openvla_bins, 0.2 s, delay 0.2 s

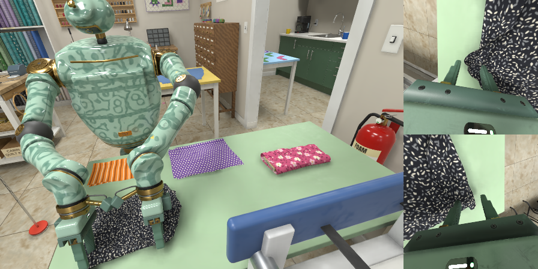R -290 308 504, 13 98 17, 20 14 -97, 45. L -113 276 537, 14 98 16, -21 -13 97, 45. Base. Camera 1338, -5 -86 -51

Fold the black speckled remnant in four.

127 122 120 128 128 128 105 130 121 121 128 128 128 105 128 128 128
